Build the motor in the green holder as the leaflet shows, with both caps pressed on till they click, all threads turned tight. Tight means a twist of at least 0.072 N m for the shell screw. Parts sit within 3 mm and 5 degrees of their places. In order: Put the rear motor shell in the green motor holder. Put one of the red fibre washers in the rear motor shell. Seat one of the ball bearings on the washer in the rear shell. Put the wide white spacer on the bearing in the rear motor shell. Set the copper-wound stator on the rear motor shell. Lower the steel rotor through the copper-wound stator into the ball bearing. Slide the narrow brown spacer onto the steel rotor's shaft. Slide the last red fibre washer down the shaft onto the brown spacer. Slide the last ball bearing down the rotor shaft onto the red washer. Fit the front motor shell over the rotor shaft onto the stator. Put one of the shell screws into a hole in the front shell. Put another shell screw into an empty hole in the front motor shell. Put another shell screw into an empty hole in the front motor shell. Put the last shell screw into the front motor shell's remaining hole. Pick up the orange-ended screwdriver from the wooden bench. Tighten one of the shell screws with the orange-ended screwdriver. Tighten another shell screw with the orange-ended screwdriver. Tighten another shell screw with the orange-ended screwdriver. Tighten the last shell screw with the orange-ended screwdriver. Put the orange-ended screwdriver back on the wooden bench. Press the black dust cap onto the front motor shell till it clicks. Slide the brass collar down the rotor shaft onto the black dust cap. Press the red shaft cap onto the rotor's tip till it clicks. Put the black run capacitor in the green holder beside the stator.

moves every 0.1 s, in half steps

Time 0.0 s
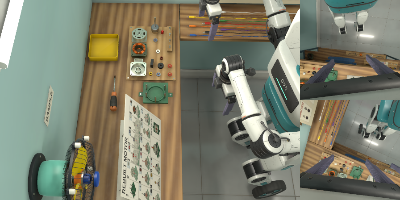C563 R564819501500600500524500403128e618774549 L576839422500600500524500403128e600785352

hold
R500494500 L500494500
R500480500e500482500 L500480500e500482500
R500464500e500464500 L500464500e500464500
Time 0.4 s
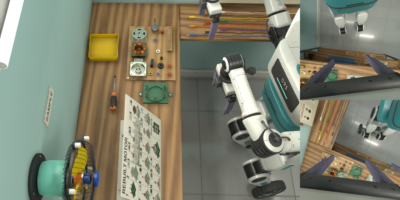C563 R564816501500600500524500403128e618772549 L576836422500600500524500403128e600783352

R500454500e500454500 L500454500e500454500
R500456500e500456500 L500456500e500456500
R500462500e500460500 L500462500e500460500
R500476500e500472503 L500476500e498472499
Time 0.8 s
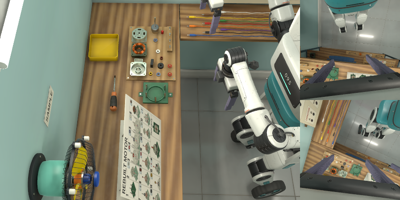C563 R564807501500600500524500403128e618762549 L576827422500600500524500403128e600774352

R500492500
hold
hold
hold
hold
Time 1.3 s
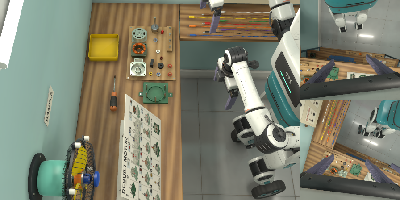C563 R564807501500600500524500403128e618761549 L576827422500600500524500403128e600772352

B503500499
B511500497
B524500495
B538500492
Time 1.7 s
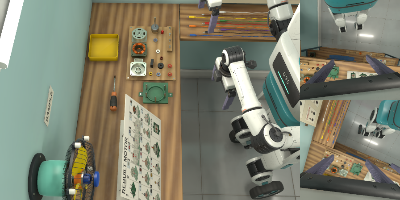C563 R561807501500600500523500403128e614761548 L572826422500600500523500403128e594772351

B549499489
B556499487
B560499486
B562500486
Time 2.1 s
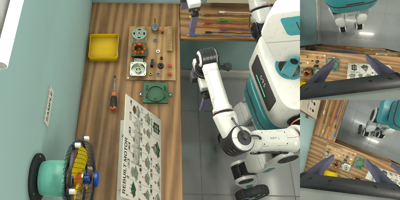C563 R540807500500600500519500402128e596761545 L548826420500600500519500402128e568772349

B560500487
B554499488
B545499490
B534500492
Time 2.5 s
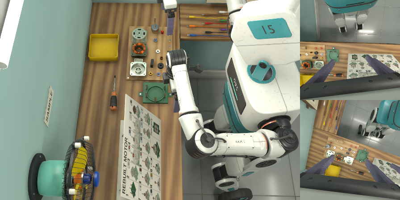C563 R519807500500600500515500401128e577761543 L524827419500600500516500401128e542772347

B521500495
B509500498
hold
hold
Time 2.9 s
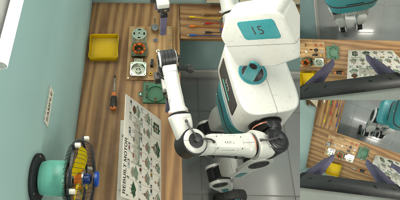C563 R514807500500600500515500401128e572761542 L519827419500600500515500401128e536772347

hold
hold
hold
hold
hold
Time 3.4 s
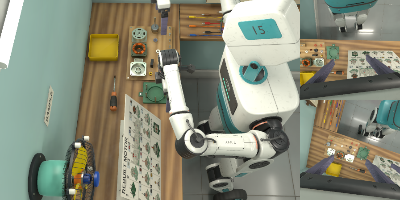C563 R514807500500600500515500401128e572761542 L519826419500600500515500401128e536772347

R500500503500502500500
R499502507500508500500
R500506516499514502500
R499510523497520503500e515514510
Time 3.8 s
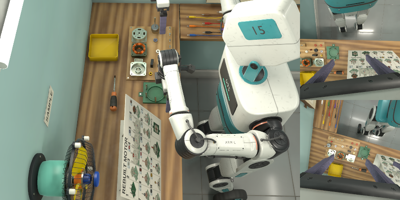C563 R514808502499600499507499400128e573762543 L519826419500600500515500401128e536772347

R498514530496528502500e518516513
R498518536494534500500e518522516
R499524541494540500500e520528517
R499530541494544500500e520534517
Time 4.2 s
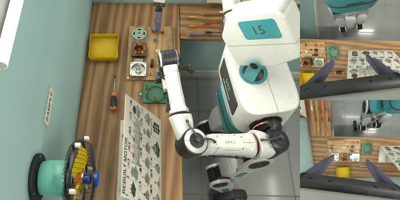C563 R514812510498600495480495402128e577767547 L519827419500600500515500401128e536772347

R499536538493548499500e517540517
R498542536493550496500e516546519
R497548531491552495500e510548516
R495554524491552495500e505554515
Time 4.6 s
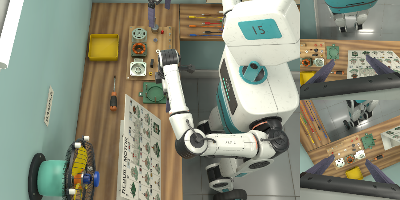C563 R513822517498599489444489418128e581778551 L519826419500600500515500401128e536772347

R491558516492550493500e498554511
R488562505492548491500e488556508
R485564495494548489500e479560506
R481562486495544490500e473554503
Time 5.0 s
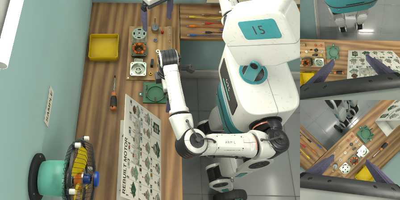C563 R510836518500599484418490444128e578790553 L519827419500600500515500401128e536772347

R477558475498540490500e469550497
R475554468499538489500e461544493 Le502498501
R473548464501536490500e457536489
R469542460504534493500e451530487
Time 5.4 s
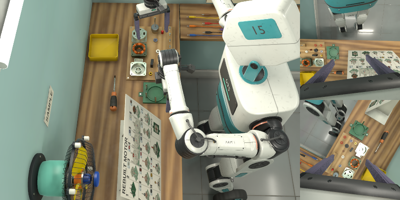C563 R504847510502599483405497469128e570800551 L519826419500600500515500401128e536772347

R471538457508528494500e452520485
R471528460508526497500e456516483
R473522464510524498500e455508482
R475518468511520499500e458498482
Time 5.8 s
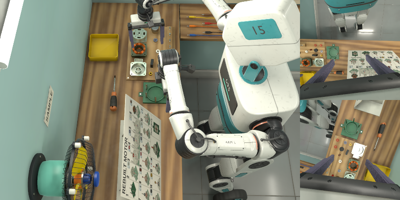C563 R498853502503599490401502488128e560804547 L519827419500600500515500401128e536772347

R475512473510518501500e466498484
R480510477510514501500e471498485
R483508483509512502500e472492486
R485502484507510504500e478490489
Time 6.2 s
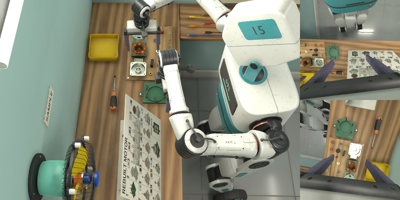C563 R494855498502600497400502498128e552803544 L519827419500600500515500401128e536772347

R489500488506508502500e482494490
R492500493504506501500
hold
hold
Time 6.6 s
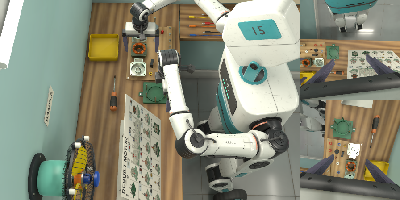C563 R492855496500600500400500503128e550802542 L519826419500600500515500401128e536772347

R500500500
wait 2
R497512497500500500466 L503500487500502500460
R494528495 L508500470500502500460
R488550490 L514500444500504500460
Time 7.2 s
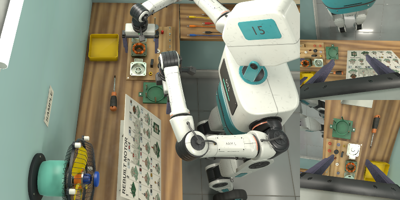C563 R492858495500600500400500503128e549803542 L520826416500600500514500401128e536772344

R483568486502498501500 L521500423500506500500
R483578483 L525500410500508500500
R483576483 L526500406498508499500
R486556488 L526500406498508499500
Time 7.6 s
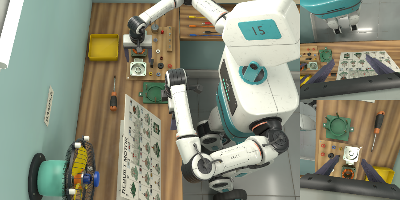C563 R488873492500600501400500502094e546808539 L525826398499600501508501400120e541775326

R491536492 L526500406498508499460e543506416
R495516496 L527500404498508499460e558490418
L527500407498508499471e562496422
L527500410500508497500e561512429
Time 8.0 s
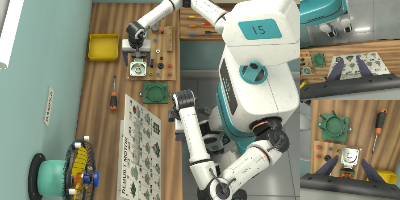C563 R487878491500600500400500502094e545809538 L531827377499600501502501400051e554776307

L522500416498508499500e558516439
L517500438
L510500461498502499500
L506500481
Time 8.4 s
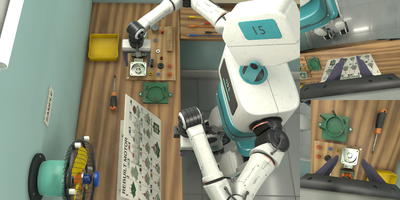C563 R487878491500600500400500502094e545809538 L534827363499600501498501400051e564779296

hold
hold
hold
R500510500
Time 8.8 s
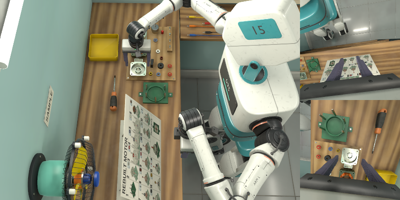C563 R487878491500600500400500502094e545809538 L535827362500600500498500400051e564779296

R500522500
R500534500
R500540500
R503538500
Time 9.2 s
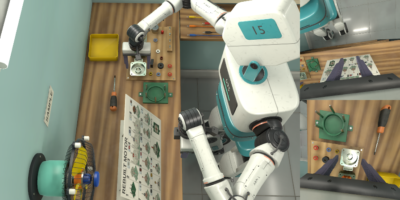C563 R487885491500600501400500502094e545811538 L535827362500600500498500400051e564779296

R500532500
R500526500
R500518500
hold
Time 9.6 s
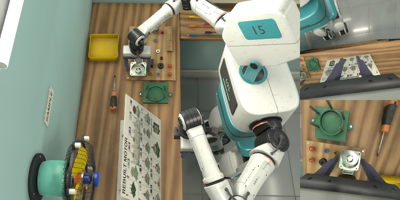C563 R487891491500600500400500502094e545813537 L535827363500600500498500400051e564779296

R500502500
hold
hold
R500500500500500500474
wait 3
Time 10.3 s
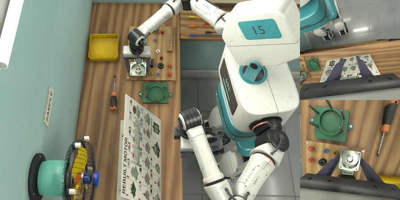C563 R487891491500600500400500502080e545813537 L535827363500600500498500400051e564779296

hold
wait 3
R500490500
R500478500
R500458500
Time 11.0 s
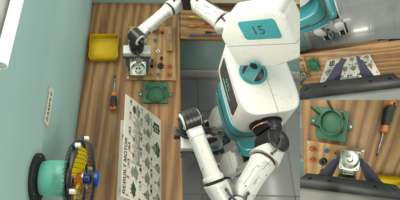C563 R487889491500600500400500502080e546813538 L535827363500600500498500400051e564779296

R503444497
R509442484
R522450469
R536464446
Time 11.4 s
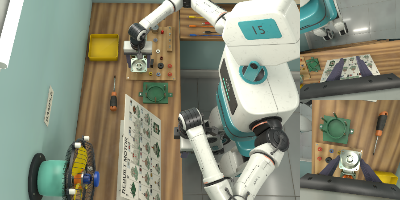C563 R490877488500600500400500502080e545810538 L535827363500600500498500400051e564779296

R546480429
R552492421
R553498417498500499500
R554500419e470508471
